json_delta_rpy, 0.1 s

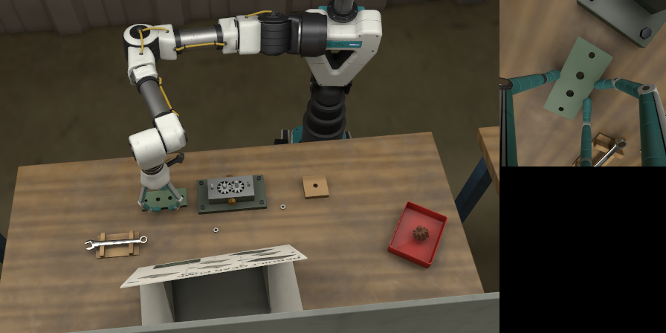R 517 -513 12, 0 0 -100, 99 14 0, 50, tips 0 -47 199, 18 17 197, -15 18 197. Base. Camera 1268 -207 1423, -53 -4 -85, -4 100 -2

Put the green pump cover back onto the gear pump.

{"arm": {"position": {"x": 0.4, "y": 0.2, "z": 10.0}, "grip": 0.20, "index": {"index_x": 1.4, "index_y": -0.4, "index_z": 0.1}, "middle": {"middle_x": -1.3, "middle_y": -0.5, "middle_z": 0.1}}}
